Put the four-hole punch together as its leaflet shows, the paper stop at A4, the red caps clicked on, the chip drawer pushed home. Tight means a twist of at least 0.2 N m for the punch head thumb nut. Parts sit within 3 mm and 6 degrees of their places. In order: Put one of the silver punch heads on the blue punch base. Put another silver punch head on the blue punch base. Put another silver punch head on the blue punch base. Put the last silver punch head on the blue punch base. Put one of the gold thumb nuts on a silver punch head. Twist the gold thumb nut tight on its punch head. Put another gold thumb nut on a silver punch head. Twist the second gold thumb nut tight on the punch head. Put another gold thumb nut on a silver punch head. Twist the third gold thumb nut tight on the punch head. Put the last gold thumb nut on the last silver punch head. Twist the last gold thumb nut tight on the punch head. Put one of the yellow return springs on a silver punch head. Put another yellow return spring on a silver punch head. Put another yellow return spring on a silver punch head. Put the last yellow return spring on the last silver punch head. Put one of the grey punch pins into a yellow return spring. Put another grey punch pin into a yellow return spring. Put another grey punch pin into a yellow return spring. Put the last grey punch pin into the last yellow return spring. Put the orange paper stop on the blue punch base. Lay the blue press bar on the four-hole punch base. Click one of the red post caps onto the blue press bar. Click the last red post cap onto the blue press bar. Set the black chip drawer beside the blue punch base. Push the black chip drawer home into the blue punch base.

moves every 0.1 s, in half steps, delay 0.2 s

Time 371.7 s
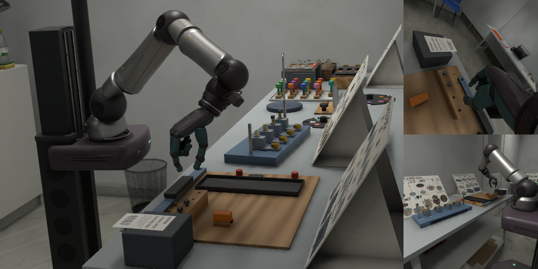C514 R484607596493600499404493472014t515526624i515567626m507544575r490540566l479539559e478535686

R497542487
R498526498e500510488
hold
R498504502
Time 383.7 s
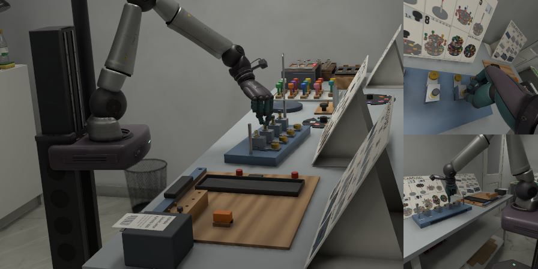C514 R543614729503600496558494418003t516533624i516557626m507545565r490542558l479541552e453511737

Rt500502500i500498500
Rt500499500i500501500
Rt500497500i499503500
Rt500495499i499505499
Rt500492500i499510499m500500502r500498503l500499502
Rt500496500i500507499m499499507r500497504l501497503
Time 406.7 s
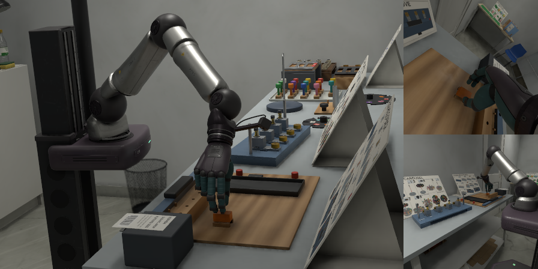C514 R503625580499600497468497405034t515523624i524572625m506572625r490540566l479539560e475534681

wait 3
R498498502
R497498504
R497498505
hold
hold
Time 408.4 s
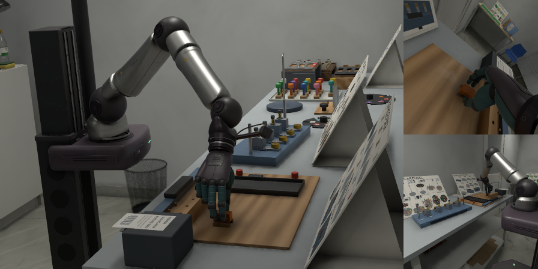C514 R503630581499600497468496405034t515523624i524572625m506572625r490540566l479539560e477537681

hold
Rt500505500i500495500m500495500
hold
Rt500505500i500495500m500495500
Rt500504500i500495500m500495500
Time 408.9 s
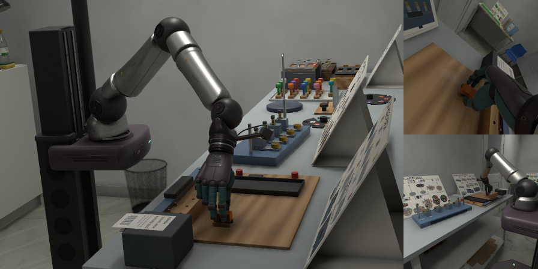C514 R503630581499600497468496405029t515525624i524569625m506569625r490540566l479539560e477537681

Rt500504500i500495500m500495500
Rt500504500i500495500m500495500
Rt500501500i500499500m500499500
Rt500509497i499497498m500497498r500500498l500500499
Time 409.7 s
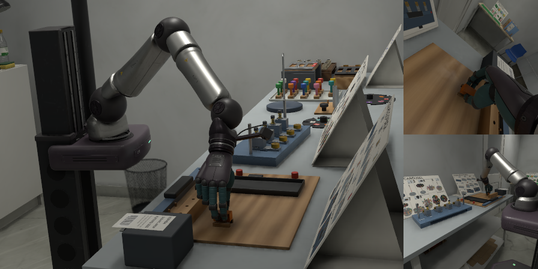C514 R503630581499600497468496405017t515531624i524563625m506563625r490540564l478539558e477537681

R498486502l501500498
R500482502r500500497l500500498
R500468510m499490496l500500498
R500450529r500500497l500500498
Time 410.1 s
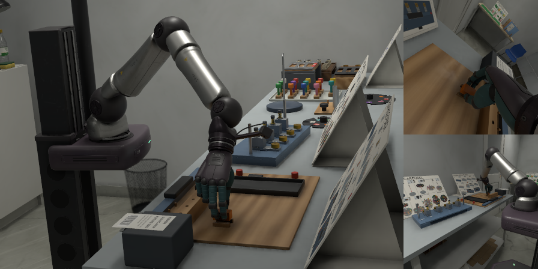C514 R503629581499600497468496405017t515531624i523563625m507563625r490540561l479540555e477537681

R500440561
R501446602500502500500r499501498l500501498
R502464637e478436598
R503482656
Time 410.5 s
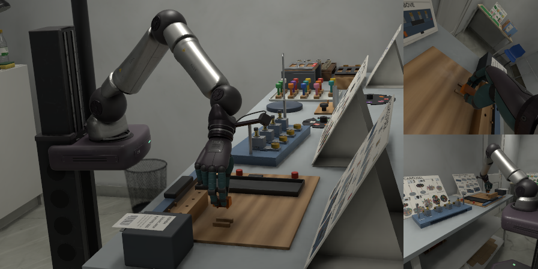C514 R503621587499600496468496405017t515531624i523563625m506563625r491540558l479540553e475532685

R503492664502502500500t502519494r500501499l500501499
R505496664502504500500
R507498665
R509500663r500501499
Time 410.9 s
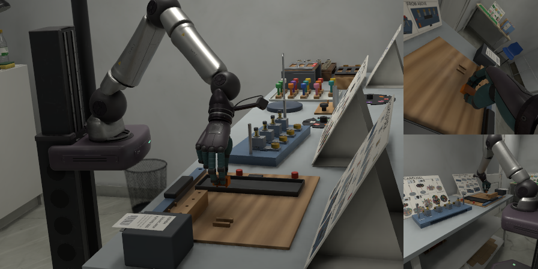C514 R504618612499600497467496406017t515531624i523563625m506563625r490541557l478541551e471522702

R511500664500502500500
R516500662500502500500
R519500663
R522500662502504500500e464482554
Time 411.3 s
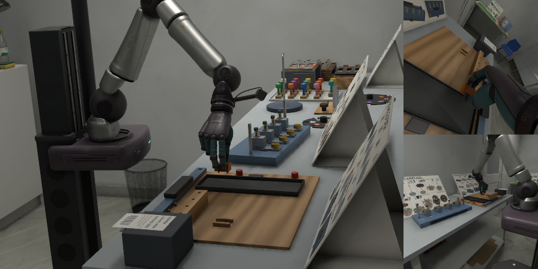C514 R506618639499600496466496406017t515531624i523563625m506563625r490542556l478542551e466516718

R524500662e468486546
R528498661502504500500e475492542
R530498659
R536498661
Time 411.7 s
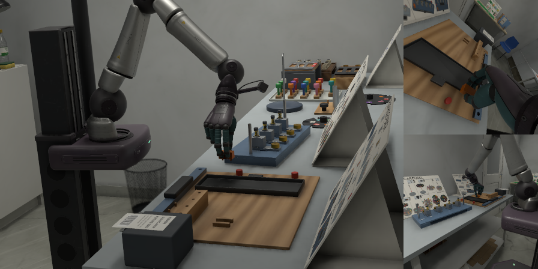C514 R510618666499600497464496407017t515531624i523563625m506563625r490542556l478542551e459512729

R539498659502502500500
R541500659
R543500656500504500500
R545500656
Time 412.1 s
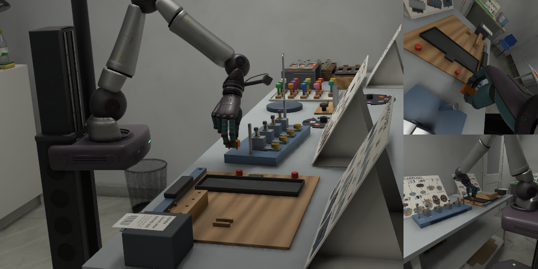C514 R516618693499600497463496407017t515531624i523563625m506563625r490542556l478542551e457512736

R548500655
R550500653502502500500t501519494r500501500
R554498652
R557498651502502500500
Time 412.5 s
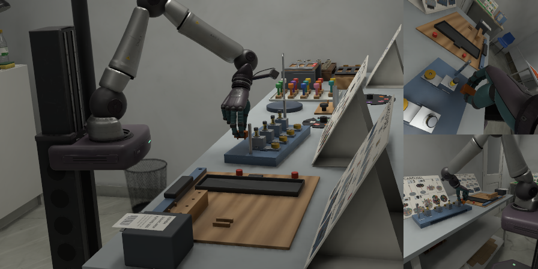C514 R524618719499600496461496408017t515531624i523563625m506563625r490542556l478542551e460516745

R561498649502502500500
R563500648
R566500646502502498500
R568500645500502498500
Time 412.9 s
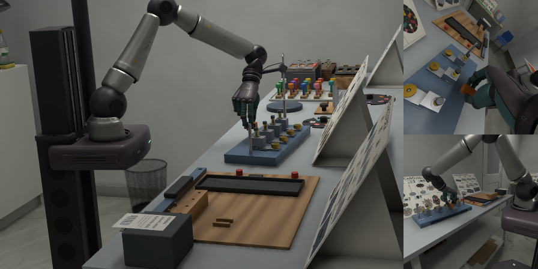C514 R534618744498600496460496408017t515531624i523563625m506563625r490543556l478542551e467524755

R565502640500504498500
R563506631
R552516607
R536528573
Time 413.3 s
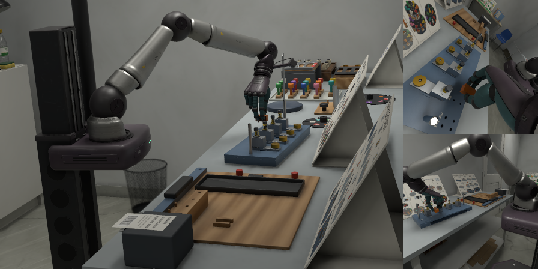C514 R546618768498600496459496409017t515531624i523563625m506563625r490543556l478542551e476538765

R519532539
R507526516
R501514504
R498506500
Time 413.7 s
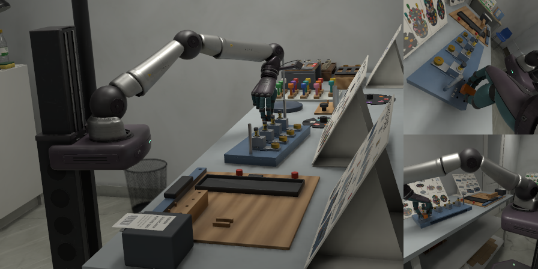C514 R552623781498600496458496409017t515531624i523563625m506563625r490543556l478542551e484554770

R498502498
hold
R498500498
hold
hold
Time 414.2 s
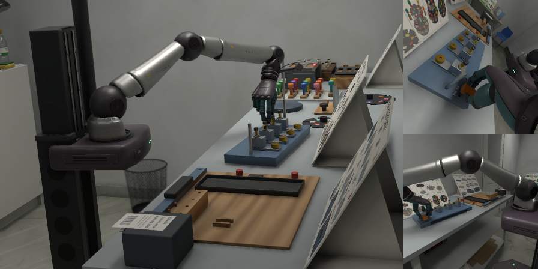C514 R552624781499600497458496409017t515531624i523563625m506563625r490543556l478542551e485556771

hold
hold
R496498497
R497498495
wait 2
R498498498
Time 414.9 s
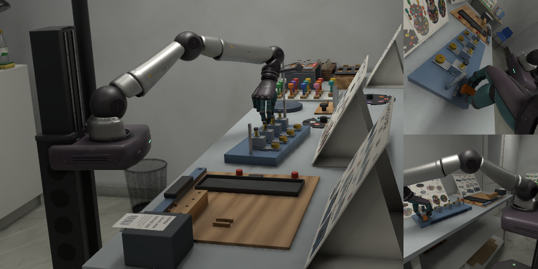C514 R552625781499600497458496409017t515531624i523563625m506563625r490543556l478542551e484555771

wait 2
R498500500500498502500
R498502500499498504500
R498504500
R496506497
R496506497
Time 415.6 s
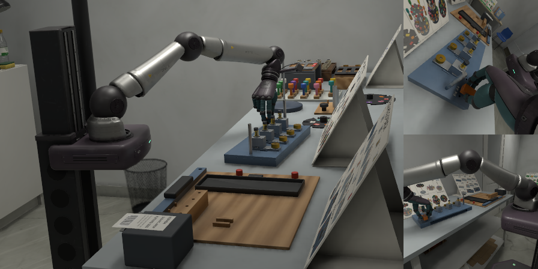C514 R552625781498600496459496409017t515531624i523563625m506563625r490543556l478542551e485556771

R496508497
R498506500
R498506500
hold
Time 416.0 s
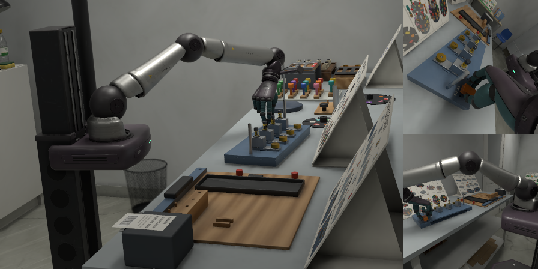C514 R552626781497600496459495409017t515531624i523563625m506563625r490543556l478542551e485557771

hold
hold
hold
Rt500514496i499493498m500492497
Rt500505499i500498500m500497499
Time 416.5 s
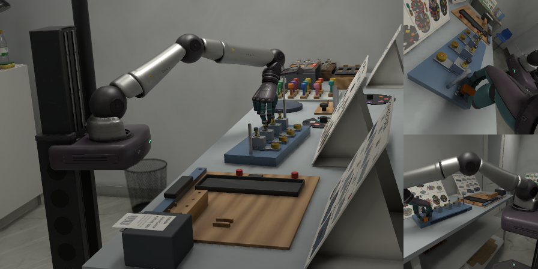C514 R552627781497600496459495409017t515531624i523563625m506563625r490543556l478542551e485557771

Rt500499500i500501500m500501500
Rt500497500i500503500m500503500
Rt500495500i500505500m500505500
Rt500486500i500514500m500514500r500498503l500498504
Rt500489500i500511500m500511500r500497504l500499503
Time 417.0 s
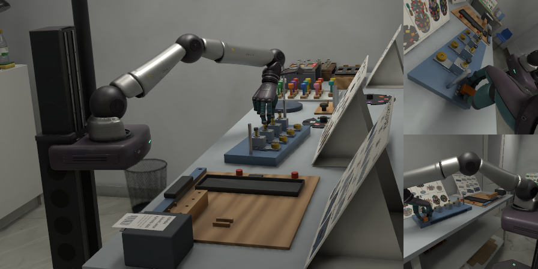C514 R552627781497600496459495409022t515528624i523565625m506565625r490543556l478542551e485557771

Rr500499505l501498506
Rr500499503
Rl500500503
Rr500500502l500500502
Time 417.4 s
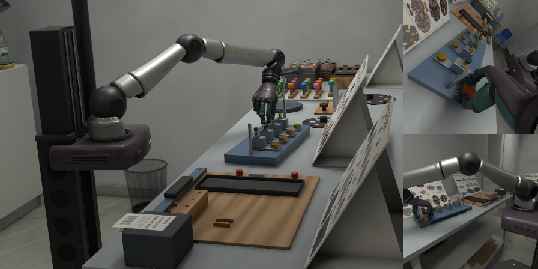C514 R552627781497600496459495409045t515517624i523577625m506577625r490541561l479539556e485557771

Rr500500502l500500502
R496496497r500500502
R495482495r500500502
R492466488500502500500r500500502
R482446468500508500500
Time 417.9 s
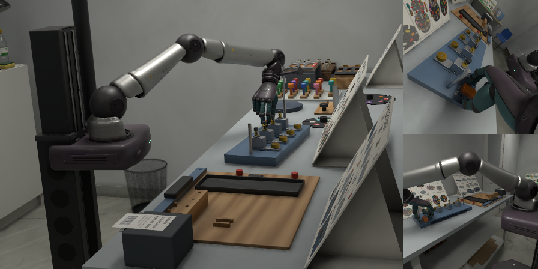C514 R552627781497600496459495409046t515516624i523577625m506577625r490540564l478539559e485557771

R469436441500516500500
R450444406500526500500e468406455
R437460381500534500500e463400443
R428480365500538500500e462406439
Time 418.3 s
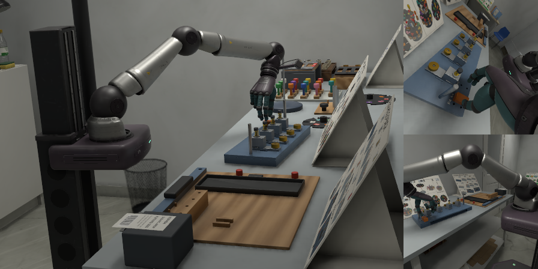C514 R549619775497600496454495411046t515516624i523577625m506577625r490540566l478539559e483551769

R427492358498540500500e463420441
R425496358498542500500
R425498358498542500500
R425498358500542500500
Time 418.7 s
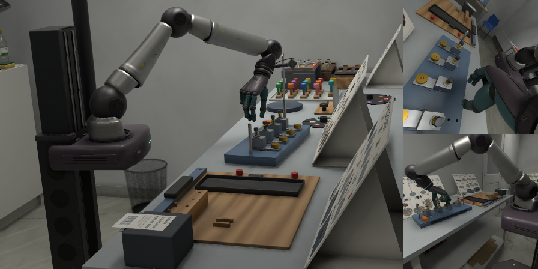C514 R538615753497600497436496423046t515516624i523577625m506577625r490540566l478539559e476534759

R425498358500540500500
R425498358500540500500
R425498358500540500500
R425498360500542500500
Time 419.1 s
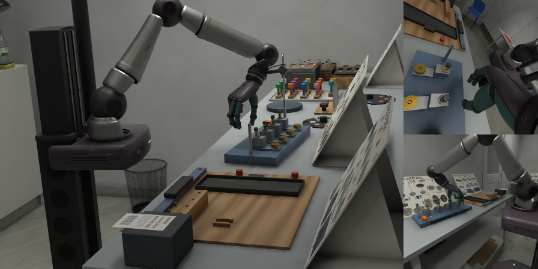C514 R526615730496600498420496440046t515516624i523577625m506577625r490540566l478539559e471525750

R425498358500542500500
R425498360500542500500
R425498358498540500500
R425500358498540500500
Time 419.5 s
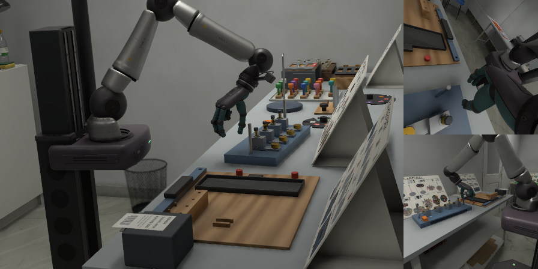C514 R514615706496600499408496461046t515516624i523577625m506577625r490540566l478539559e468519741

R425500358498540500500
R425500358500540500500
R425498358500540500500
R425498358500540500500e525512430
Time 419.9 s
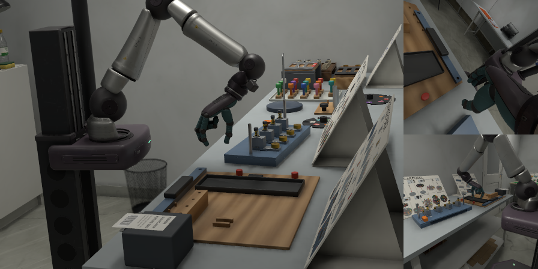C514 R502615683496600500401496484046t515516624i523577625m506577625r490540566l478539559e468518732

R425500360500542500500e528518422
R425500360498542500500e530524416
R426504362498540500500
R432516372498536500500
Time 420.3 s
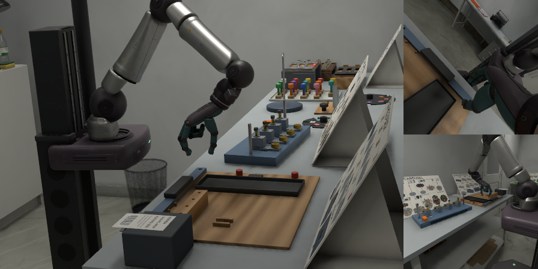C514 R490615660496600501400496507046t515516624i523577625m506577625r490540566l478539559e472519721

R439530387500532500500
R455542419500524500500
R473546452
R488536479498506500500
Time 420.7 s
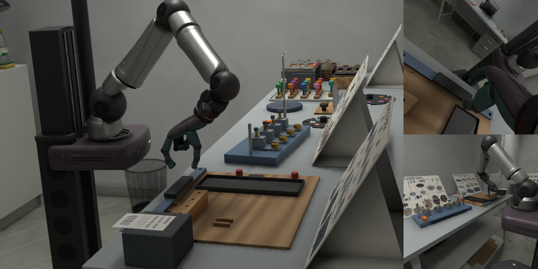C514 R479619639496600502404496528046t515516624i523577625m506577625r490540566l478539559e478526706

R495524495
hold
R498506502
hold
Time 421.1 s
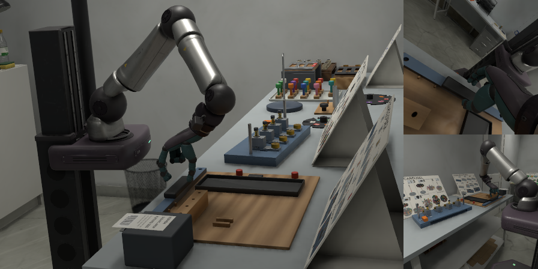C514 R477624634496600501405496532046t515516624i523577625m506577625r490540566l478539559e481530700

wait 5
R500500502
hold
hold
R500510502
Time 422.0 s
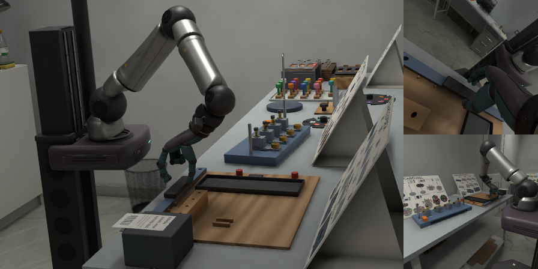C514 R477625634496600501405496532046t515516624i523577625m506577625r490540566l478539559e481531700

R500520502
R500528502
R500526502
R500518502
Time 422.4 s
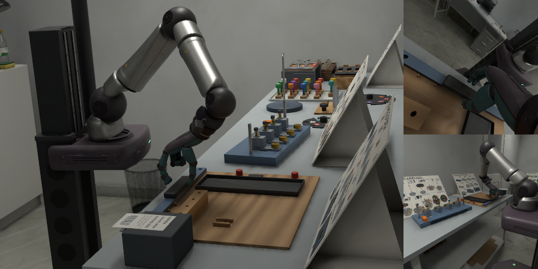C514 R477627635496600501405496532046t515516624i523577625m506577625r490540566l478539559e482531700

hold
hold
hold
Rt500505500i501495500m500495500
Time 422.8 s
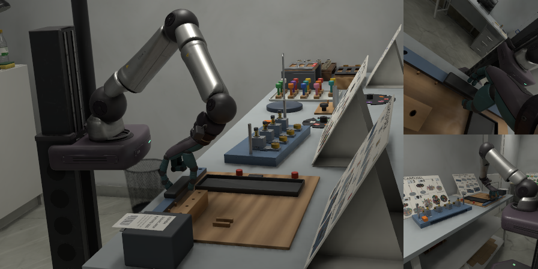C514 R477630635496600501405496532046t515516624i523577625m506577625r490540566l478539559e483533699

hold
Rt500505500i500495500m500495500
Rt500504500i500495500m500495500
Rt500504500i500495500m500495500
Rt500504500i500498500m501500500
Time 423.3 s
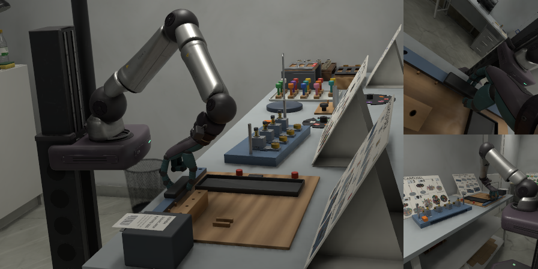C514 R477630635496600501405496532036t515521624i524572625m506572625r490540566l478539559e483533699

Rt500501500m500499500
Rt501508498i499496499m500496498r500500499l500500499
Rt501514496i499492498m499491497r500500497l501500497
Rt501518495i499490497m500490496
R498496502m500491497r500500497l501501497
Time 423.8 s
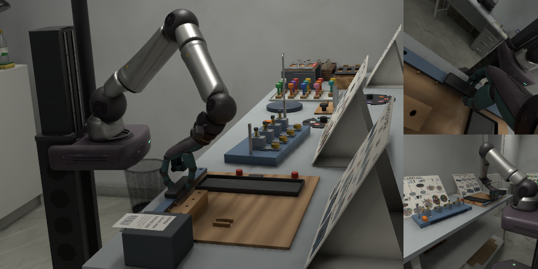C514 R477630635496600501405496532031t515524624i524570625m506570625r490540565l478539559e483533699

R498482502m500491497r500500497l501500498
R498460502i499491498l500500498
R498424500t502518495r500500497l500500498
R500394502500498498500
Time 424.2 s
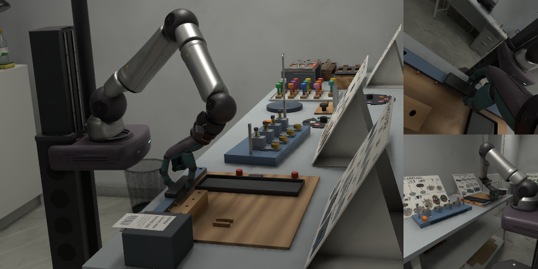C514 R477629635496600501405496532029t515525624i524568625m507569625r491540561l479540555e483533699

R504364509500492498500r500501497l500501498
R510352518500484500500
R521366535500472500500
R530394551500460502500r499501499l500501498
